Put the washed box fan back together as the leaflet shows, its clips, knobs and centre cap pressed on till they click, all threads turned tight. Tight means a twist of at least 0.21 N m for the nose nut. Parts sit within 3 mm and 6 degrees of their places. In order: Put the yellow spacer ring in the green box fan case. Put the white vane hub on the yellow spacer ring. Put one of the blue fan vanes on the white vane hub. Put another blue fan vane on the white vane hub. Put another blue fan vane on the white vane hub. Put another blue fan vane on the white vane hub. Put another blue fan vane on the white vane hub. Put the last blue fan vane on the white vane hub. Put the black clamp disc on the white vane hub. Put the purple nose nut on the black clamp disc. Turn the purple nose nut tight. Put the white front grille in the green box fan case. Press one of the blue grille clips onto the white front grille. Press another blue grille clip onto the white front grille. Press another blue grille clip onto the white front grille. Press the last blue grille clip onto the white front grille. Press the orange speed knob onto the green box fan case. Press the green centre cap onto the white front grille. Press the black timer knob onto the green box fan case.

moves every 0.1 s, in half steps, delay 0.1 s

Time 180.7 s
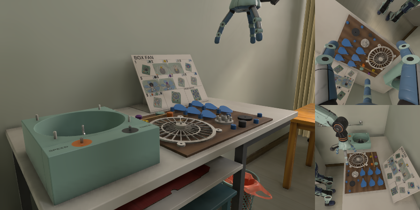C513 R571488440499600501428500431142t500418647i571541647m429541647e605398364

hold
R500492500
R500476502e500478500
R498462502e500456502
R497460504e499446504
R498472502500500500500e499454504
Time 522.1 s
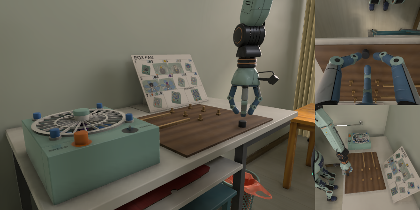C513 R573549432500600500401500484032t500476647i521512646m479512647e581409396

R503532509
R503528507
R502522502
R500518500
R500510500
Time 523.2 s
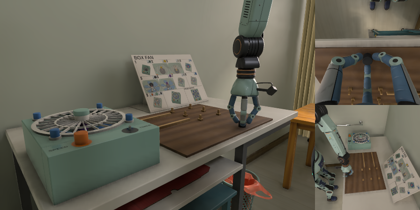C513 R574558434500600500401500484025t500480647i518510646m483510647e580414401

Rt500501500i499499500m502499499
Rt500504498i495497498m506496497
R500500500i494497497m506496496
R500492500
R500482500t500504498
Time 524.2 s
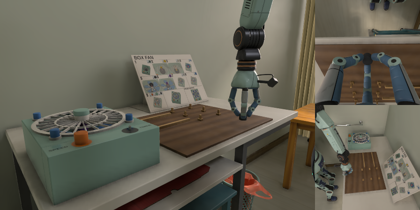C513 R574550434500600500401500484022t500481646i517509647m484509646e581409396

hold
hold
hold
R500478500
R497458495
R477458482
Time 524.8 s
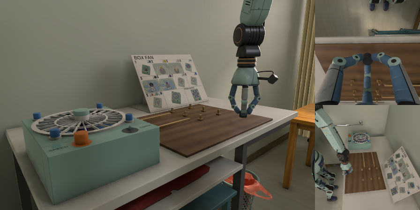C513 R574546434500600500401500484022t500481646i517509647m484509646e582405392

R453468466
R428472447498500500500
R412474434
R403476427
R403478427
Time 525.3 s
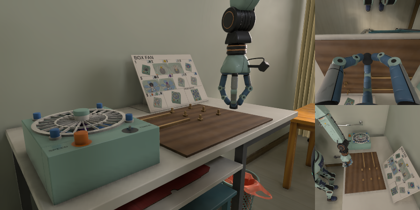C513 R556537421500600500401500484022t500481646i517509647m484509646e574399379

R403478427498500502500
R403476427i495498497m505497498
R401476426
R401476426
R401476426495500503500
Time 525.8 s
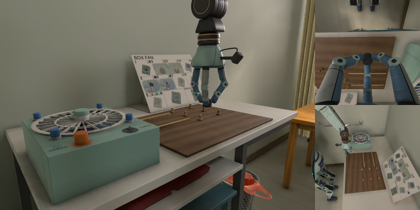C513 R529531400500600500401500484022t500481646i517510646m484509646e566396366

R401478428
R401480428
R401482426
R399486426
R401490428
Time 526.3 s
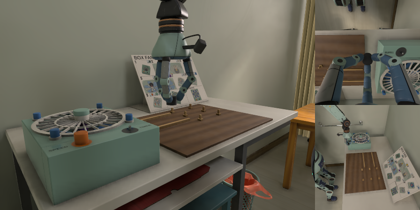C513 R502525379499600498401499484022t500481646i517510646m484509647e556398358

R408496433
R422506444497500504500
R453524466
R482536489
R496526499
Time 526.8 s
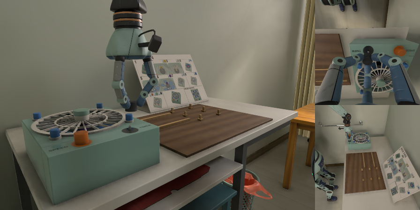C513 R483527365499600497401498484022t500481646i517510646m484509647e545404354

hold
R502502500
hold
R500502500
R498510500504500499500
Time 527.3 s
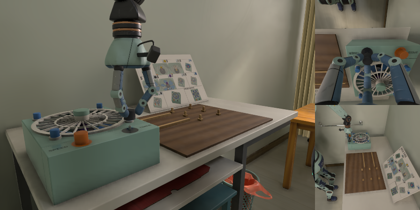C513 R483530365498600497401497484022t500481646i517510646m484509647e544405354

R498520500509500497500
R500520500
R500514500502500498500
R500510500
R500510500
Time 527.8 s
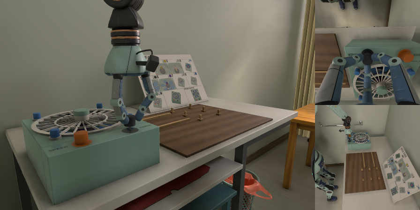C513 R483534365500600501401500484022t500481646i517510646m484509647e541407354

hold
hold
hold
R500506500t500509496i491494496m510494495
R500514500t500514493i484490491m517490490
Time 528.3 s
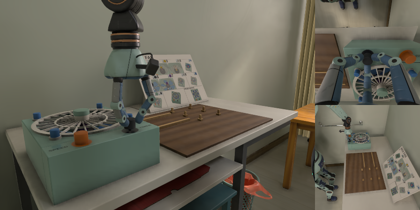C513 R483535365500600501401500484022t500481646i516510646m484509646e541408354

R500516500t500517491i480488488m521488487
R500514500t500516492
R500516498m520489489
R500520498
R500520498
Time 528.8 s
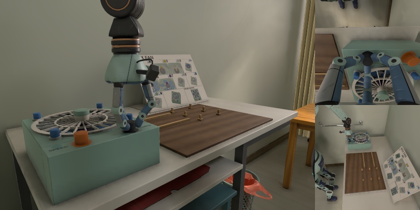C513 R483537365499600501401499484018t500483645i516508645m485509645e539409354

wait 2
R500512498
R500504498
R500498498
R500494500
R500494500m520488488
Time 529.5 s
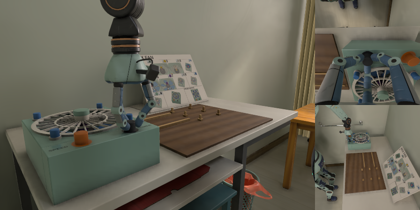C513 R483537365500600501401500484019t500483645i516508645m485509645e540409354

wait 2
Rt500508497i489494495m511494495
R500494498t500501500i499500500m501500500
Rt500498500i502501500m498501500
Rt500497499i503502499m497502499
Ri502501499
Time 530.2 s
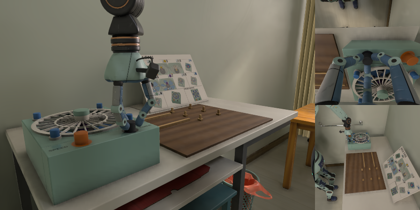C513 R483536365500600501401500484024t500480646i518509646m482510646e540408354

hold
Rt500499501i501501501m499501501
Rt500498501i501501501m498501501
Ri501501501
hold
Rt500499500i501501500
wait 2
R500478500
R500456500
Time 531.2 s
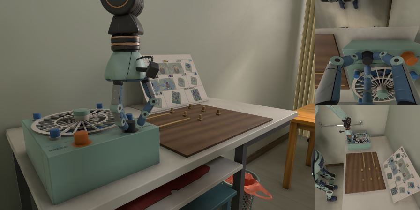C513 R483536365500600501401500484032t500476646i521512646m480512646e541407354

R504446499
R508442499t500493500i505503500m494504500
R519436497t500487500i511506500m489507500
R530432493
R538430490
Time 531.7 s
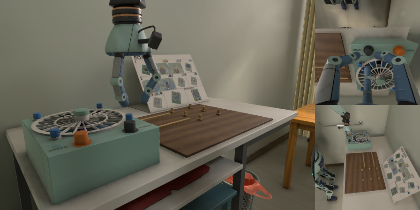C513 R486519365499600501401500484049t500467647i528516646m473516646e553398351

R540432491
R534442492
R526458492
R515476496
hold
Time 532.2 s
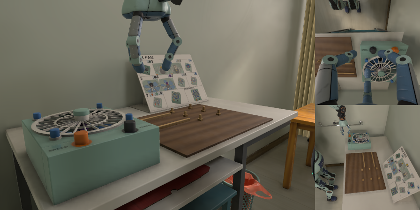C513 R495504362499600501401499484057t500463646i532518646m469519646e566391348

hold
hold
hold
hold
hold
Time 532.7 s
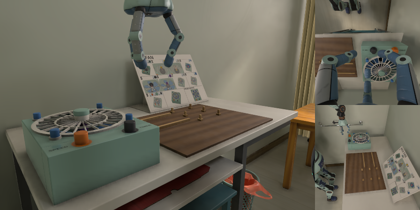C513 R495504362500600501401500484057t500463646i532518646m469519646e566391348

hold
hold
hold
hold
hold
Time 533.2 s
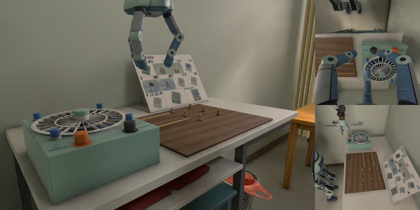C513 R495504362500600501401500484057t500463646i532518646m469519646e566391348

done
